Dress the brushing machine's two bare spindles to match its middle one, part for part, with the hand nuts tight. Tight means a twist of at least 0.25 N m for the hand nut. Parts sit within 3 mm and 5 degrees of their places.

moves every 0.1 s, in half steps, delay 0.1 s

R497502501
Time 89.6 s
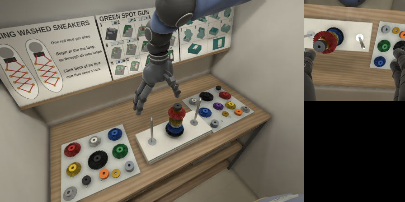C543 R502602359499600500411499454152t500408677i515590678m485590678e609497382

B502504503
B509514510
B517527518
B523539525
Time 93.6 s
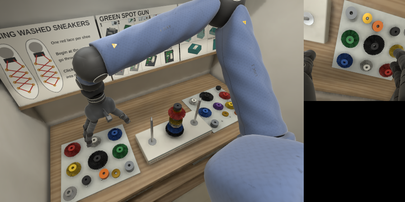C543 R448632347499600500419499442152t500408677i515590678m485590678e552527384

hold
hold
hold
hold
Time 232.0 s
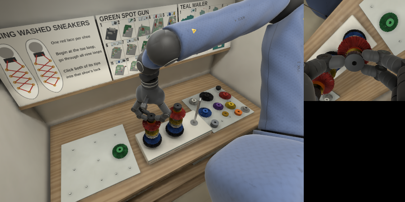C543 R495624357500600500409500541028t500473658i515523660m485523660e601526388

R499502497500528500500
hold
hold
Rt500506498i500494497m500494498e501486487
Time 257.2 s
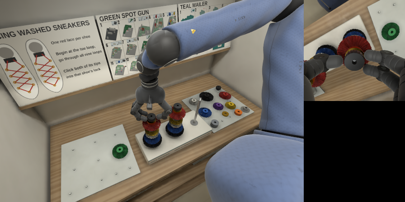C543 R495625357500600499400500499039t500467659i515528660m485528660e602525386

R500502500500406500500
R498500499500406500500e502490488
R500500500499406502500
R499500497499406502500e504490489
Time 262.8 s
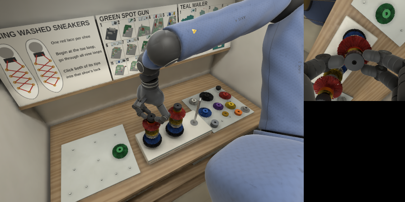C543 R495625357500600500413500549031t500470659i515525660m485524660e601526387

R500500500498408499500i500505500m500505500
R499500497500406500500t500499500e503490490
R499502497500406500500m500503500
R499500497500406500500t500501500e503490490
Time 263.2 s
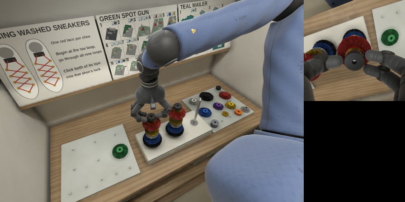C543 R495625357500600500402500482039t500467659i515529660m485529660e602524386

R500500500499406502500
R500500500500406500500e504490489
R500502500500406500500
R499500497500406500500e502488488
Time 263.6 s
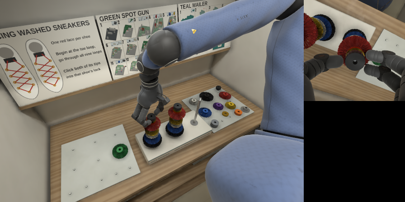C543 R495625358500600500437500422039t500468659i515530660m485530660e602523384

R501500498500406500500
R501500498500406500500e501488489
R498502499500406500500
R498502499499406502500e502490488
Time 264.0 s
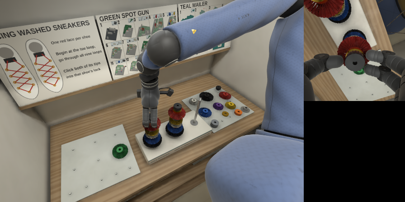C543 R495625357500600500503500400039t500468659i515530660m485530660e603520382

R499502497499406502500
R501500498500410500500
R500500500500442500500e500492491
R498500499500478500500
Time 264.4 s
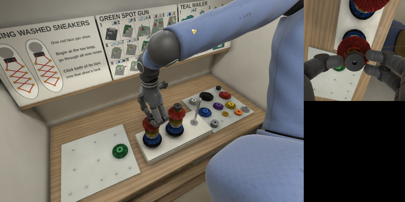C543 R495625357500600500564500424039t500468659i515530660m485530660e603519380

hold
hold
R501502498t500504500i500496500m500497500
R501504498t500506500i500495500m500495500
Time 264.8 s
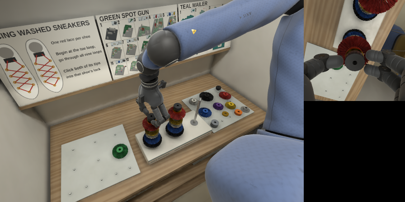C543 R495625357500600500568500426039t500468659i515530660m485530660e603518379

Ri500495500
Rt500499500i500495500m500495500
Ri500495500m500495500
Ri500495500m500501500
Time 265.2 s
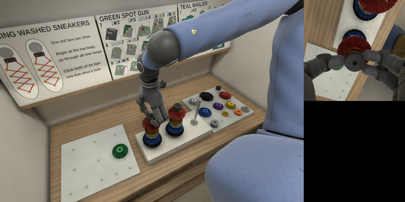C543 R495625357500600500568500426031t500471659i515524660m485525660e603518379

Rt500503499i500498499m500498499
R500502500500502500500t500508497i500497498m500496498
R500502500500510500500i500497497m500495498
R498500499500524500500t500505498i500497498m500496498
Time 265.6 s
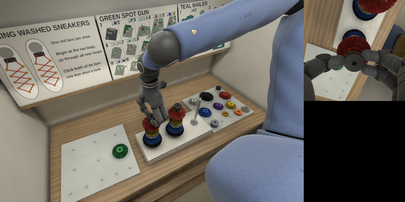C543 R495625357500600500566500425029t500472658i515523660m485524660e603518379

R499500497500552500500t500506498i500496498
R499500497500580500500t500507497i500495497m500494497e499506506
R498500499501594498500t500508497i500494498
R498500499501596498500m500494498e496508507
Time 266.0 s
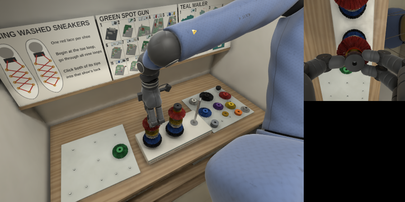C543 R495625357500600500527500404028t500472658i515523660m485524659e603520381

R498502499500596500500t500505498i500495498m500495499
R498502499502596501500t500506497i500494497m500494498e499508511
R500502500503596499500t500505498i500495498m500496499
R501502498501596498500m500495498e498506508
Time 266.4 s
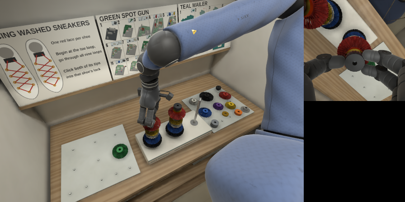C543 R495625357500600500466500406029t500472658i515524660m485524660e603522383

R498502499500596500500
R498500499502596501500t500506498i500494498e498508508
R500500500501596498500t500508497i500493497m500494497
R500502500501596498500t500506497i500494497e496506507
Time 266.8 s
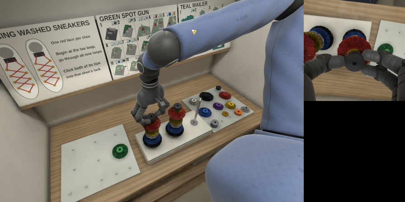C543 R495625357500600500408500460028t500473658i515523660m485523660e602523385

R498502499500596500500t500505498i500495498m500495498
R499502497500596500500t500507497i500493497e499508506
R498502499501596498500t500506498i500494498
R500500500501592498500t500505498i500495498m500497499
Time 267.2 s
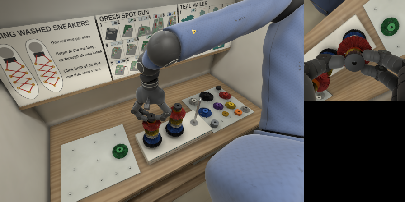C543 R495625357500600500405500530028t500472658i515522660m485523659e602525387

R500500500503560499500t500506497m500495498e498502503
R501500503500524500500t500507497i500496498m500494498
R500500500t500508496i500494497m500494497
R500500500500500500500t500508497
